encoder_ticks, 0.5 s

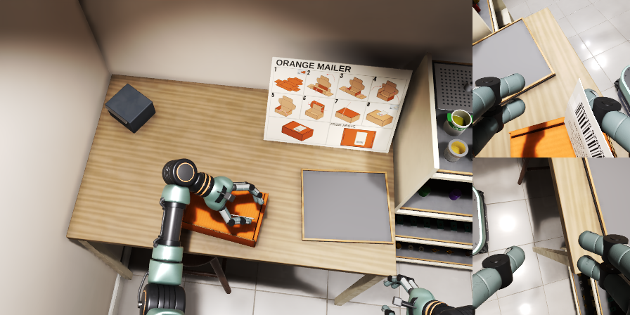R joints -1 10 136 35 -112 21, 404 -165 211, 27 39 -88, 96 -4 28, 44, tips 0 -31 146, 12 30 146, -12 30 147. L joints 29 23 75 77 -105 -14, 545 220 213, -2 -81 -59, -92 25 -30, 43, tips 0 31 145, 12 -30 146, -12 -30 146. Torso joints 786. Base. Camera 152 163 1398, 41 10 -91, 24 -97 0
2036,2159,3595,2447,778,2283,44,0,-31,146,12,30,146,-12,30,147,2382,2315,2902,2926,851,1892,43,0,31,145,12,-30,146,-12,-30,146,786,0,0,2048

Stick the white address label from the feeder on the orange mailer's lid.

2035,2161,3595,2449,779,2285,44,0,-31,146,12,31,146,-12,29,147,2382,2315,2904,2926,852,1893,44,0,31,146,12,-29,147,-12,-29,147,786,14,16,2042
